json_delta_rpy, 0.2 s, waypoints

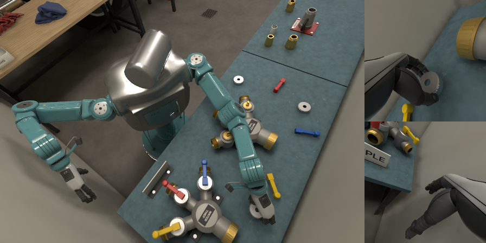R 403 -412 137, 0 0 -100, 100 0 0, 96, tips 15 -12 123, 21 106 124, 4 106 125. L 794 123 48, 1 -1 -100, -100 -5 -1, 50, tips 15 -14 124, 24 -79 125, 6 -79 125. Base. Camera 767 -75 878, -49 14 -86, 47 88 -12

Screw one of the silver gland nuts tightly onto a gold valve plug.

{"right": {"position": {"x": -0.1, "y": 0.3, "z": 0.1}}, "left": {"position": {"x": -16.4, "y": -0.1, "z": 23.3}, "rotation": {"roll": 0.4, "pitch": -0.8, "yaw": -2.2}, "grip": 0.37, "thumb": {"thumb_x": 1.1, "thumb_y": -17.0, "thumb_z": -2.6}, "index": {"index_x": -1.0, "index_y": 10.1, "index_z": -1.1}, "middle": {"middle_x": -0.1, "middle_y": 8.1, "middle_z": -1.8}}, "base": {"forward": 0.1, "left": -0.5, "turn_left": -0.1}}
